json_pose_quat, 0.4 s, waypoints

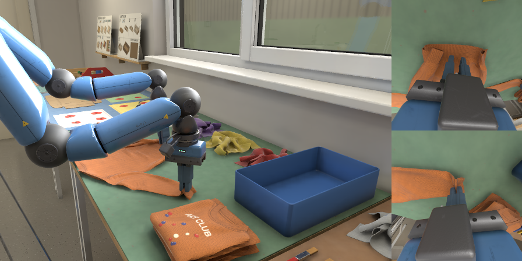R 513 -334 812, -1 0 -100, 64 -77 0, 4. L 623 3 810, 1 -18 -98, -1 -98 18, 16. Base. Camera 140 -965 1209, 51 80 -32, 84 -54 0
{"right": {"position": [0.513, -0.334, 0.812], "rotation": [0.001, -0.940, -0.342, 0.004], "gripper": 0.004}, "left": {"position": [0.623, 0.003, 0.810], "rotation": [0.092, 0.996, -0.003, 0.005], "gripper": 0.016}, "base": [0.000, 0.000, 0.000]}

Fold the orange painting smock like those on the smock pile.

{"right": {"gripper": 0.001}, "left": {"position": [0.618, 0.018, 0.835], "rotation": [0.058, 0.998, -0.019, 0.030]}}
